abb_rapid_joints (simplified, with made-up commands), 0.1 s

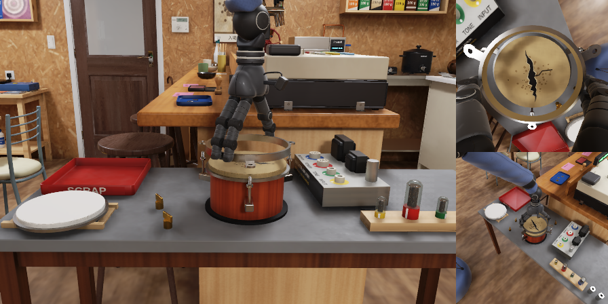R joints 2 127 -57 100 -32 28 -19, 329 -940 152, 0 0 -100, -41 91 -1, 152, tips 0 -103 170, 15 104 170, -15 103 170. Torso joints 660. Base. Camera -358 -455 369, 82 -51 -27, -53 -85 1
MoveAbsJ [2.5,127.2,-56.9,100.1,-32.2,28.2,-19.1], v10, fine, tool0;
g_MoveTo 152.3;
Set_thumb [0.0,-103.4,169.6];
Set_index [15.2,103.5,169.9];
Set_middle [-15.2,103.3,169.8];
Set_torso [660.1];
Set_base [0.0,0.0,0.0];

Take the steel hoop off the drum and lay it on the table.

MoveAbsJ [2.6,127.4,-56.9,100.2,-32.2,28.2,-19.1], v20, fine, tool0;
Set_thumb [0.0,-72.6,181.5];
Set_index [15.2,79.2,179.8];
Set_middle [-15.2,79.0,179.6];
